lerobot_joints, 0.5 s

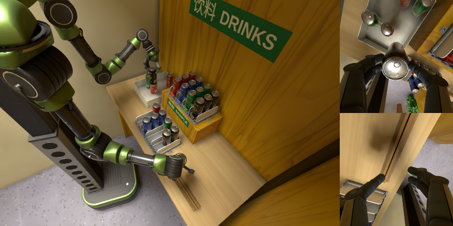R joints 31 3 95 38 -87 105, 474 -379 131, 0 -1 -100, -71 -70 1, 49, tips 0 -33 145, 12 32 146, -12 33 146. L joints 18 8 118 38 -104 130, 500 288 304, 1 0 -100, 66 -75 1, 49, tips 0 33 145, 12 -33 146, -12 -33 146. Torso joints 831. Base. Camera 293 -662 1010, 23 60 -77, 96 -29 6
{"right_j1.pos": 31.2, "right_j2.pos": 2.7, "right_j3.pos": 94.5, "right_j4.pos": 38.3, "right_j5.pos": -86.6, "right_j6.pos": 105.3, "right_grip.pos": 39, "right_thumb_x.pos": 0.0, "right_thumb_y.pos": -33.4, "right_thumb_z.pos": 145.1, "right_index_x.pos": 11.5, "right_index_y.pos": 32.5, "right_index_z.pos": 146.2, "right_middle_x.pos": -11.5, "right_middle_y.pos": 32.6, "right_middle_z.pos": 146.2, "left_j1.pos": 18.2, "left_j2.pos": 7.8, "left_j3.pos": 118.4, "left_j4.pos": 38.0, "left_j5.pos": -103.9, "left_j6.pos": 129.5, "left_grip.pos": 39, "left_thumb_x.pos": 0.0, "left_thumb_y.pos": 32.6, "left_thumb_z.pos": 144.8, "left_index_x.pos": 11.5, "left_index_y.pos": -33.3, "left_index_z.pos": 146.2, "left_middle_x.pos": -11.5, "left_middle_y.pos": -33.2, "left_middle_z.pos": 146.3, "t1.pos": 830.7, "forward.pos": 0.0, "left.pos": 0.0, "turn_left.pos": 0.0}

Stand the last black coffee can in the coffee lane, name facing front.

{"right_j1.pos": 31.1, "right_j2.pos": 2.8, "right_j3.pos": 94.2, "right_j4.pos": 38.3, "right_j5.pos": -86.5, "right_j6.pos": 105.3, "right_grip.pos": 39, "right_thumb_x.pos": 0.0, "right_thumb_y.pos": -33.7, "right_thumb_z.pos": 145.2, "right_index_x.pos": 11.5, "right_index_y.pos": 32.7, "right_index_z.pos": 146.1, "right_middle_x.pos": -11.5, "right_middle_y.pos": 32.9, "right_middle_z.pos": 146.1, "left_j1.pos": 7.7, "left_j2.pos": -5.7, "left_j3.pos": 134.0, "left_j4.pos": 35.3, "left_j5.pos": -102.8, "left_j6.pos": 135.3, "left_grip.pos": 27, "left_thumb_x.pos": 0.0, "left_thumb_y.pos": 12.0, "left_thumb_z.pos": 139.1, "left_index_x.pos": 11.5, "left_index_y.pos": -15.5, "left_index_z.pos": 142.2, "left_middle_x.pos": -11.5, "left_middle_y.pos": -15.5, "left_middle_z.pos": 142.4, "t1.pos": 830.9, "forward.pos": 0.0, "left.pos": 0.1, "turn_left.pos": 0.0}
